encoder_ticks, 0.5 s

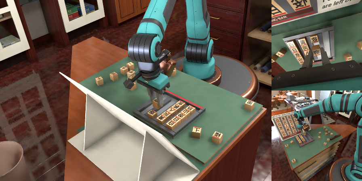R joints -36 15 100 4 75 -159, 607 409 795, -16 -4 -99, 24 -97 0, 25. Camera 1037 1113 1430, -36 -73 -58, -86 51 -9
1641,2217,3180,2088,2897,238,25

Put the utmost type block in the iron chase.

1642,2230,3197,2089,2867,237,0
